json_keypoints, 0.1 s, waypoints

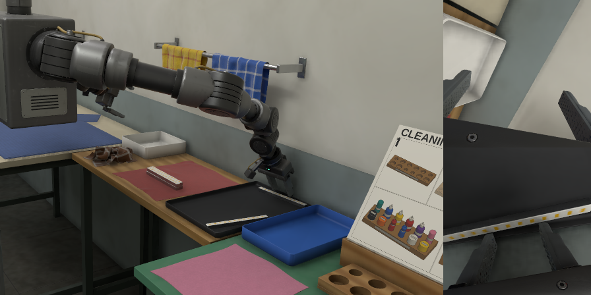R 716 -383 37, 50 5 -86, -10 99 0, 54. L 553 347 197, 86 10 -50, 46 23 85, 110. Base. Camera -409 -1453 598, 61 75 -27, 78 -62 5
{"right": {"points": [655.3, -389.3, 140.3, 719.2, -420.2, 36.7, 711.8, -346.5, 36.6]}, "left": {"points": [450.0, 334.5, 256.8, 583.7, 361.6, 252.8, 523.3, 331.5, 141.7]}, "base": [0.0, 0.0, 0.000]}

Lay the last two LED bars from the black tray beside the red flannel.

{"right": {"points": [655.6, -388.5, 134.5, 719.2, -420.2, 31.0, 711.8, -346.5, 30.3]}, "left": {"points": [451.2, 335.7, 256.9, 584.9, 362.6, 252.1, 523.9, 331.8, 141.5]}, "base": [0.5, 0.0, 0.000]}
